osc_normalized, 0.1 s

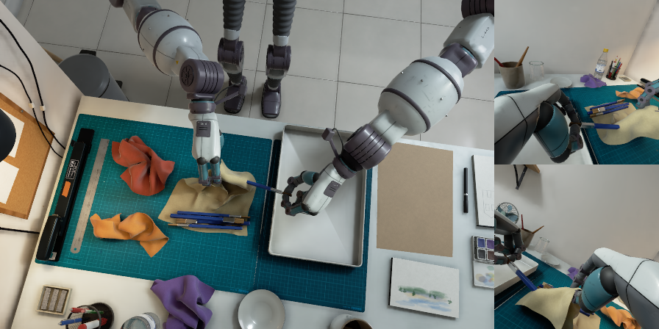R 688 -32 119, 47 13 -88, 88 4 47, 0, tips 22 51 151, 30 69 153, 6 67 153. L 705 160 75, -4 -64 -77, -100 6 0, 0, tips 24 -47 133, 29 -66 135, 9 -56 79. Base. Camera 924 78 1038, -29 -3 -96, -14 99 1

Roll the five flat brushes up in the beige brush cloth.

[0.000, 0.000, 0.000, 0.000, 0.000, 0.000, 0.99, 0.000, 0.000, 0.000, 0.000, 0.000, 0.000, 0.000, 0.000, 0.000, 0.004, 0.020, 0.000, 0.000, 0.000, 0.000, 1.00, 0.000, 0.000, 0.000, 0.000, 0.000, 0.000, 0.000, 0.000, 0.000, 0.000, 0.000, 0.000]
